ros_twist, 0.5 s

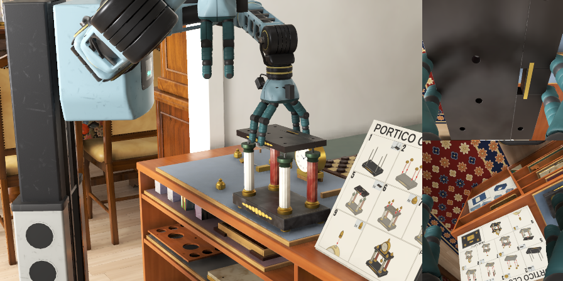R 269 -232 424, 0 0 -100, 0 100 0, 112, tips 19 -66 131, 19 66 131, -19 66 131, -19 -66 131. L 406 120 207, 1 -1 -100, 87 50 0, 109, tips 18 61 131, 19 -64 131, -19 -64 131, -19 62 131. Base. Camera 276 -1463 603, -2 97 -25, 100 1 -2

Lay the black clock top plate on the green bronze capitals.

right_twist: {linear: {x: 0.000, y: 0.000, z: 0.000}, angular: {x: 0.00, y: 0.00, z: 0.00}}
right_gripper: {position: 0.112}
right_thumb: {thumb_x: 0.000, thumb_y: 0.000, thumb_z: 0.000}
right_index: {index_x: 0.000, index_y: 0.000, index_z: 0.000}
right_middle: {middle_x: 0.000, middle_y: 0.000, middle_z: 0.000}
right_ring: {ring_x: 0.000, ring_y: 0.000, ring_z: 0.000}
left_twist: {linear: {x: -0.001, y: 0.000, z: -0.025}, angular: {x: 0.00, y: 0.00, z: 0.00}}
left_gripper: {position: 0.093}
left_thumb: {thumb_x: 0.000, thumb_y: 0.000, thumb_z: 0.000}
left_index: {index_x: 0.000, index_y: 0.000, index_z: 0.000}
left_middle: {middle_x: 0.000, middle_y: 0.000, middle_z: 0.000}
left_ring: {ring_x: 0.000, ring_y: 0.000, ring_z: 0.000}
cmd_vel: {linear: {x: 0.000, y: 0.000}, angular: {z: 0.000}}
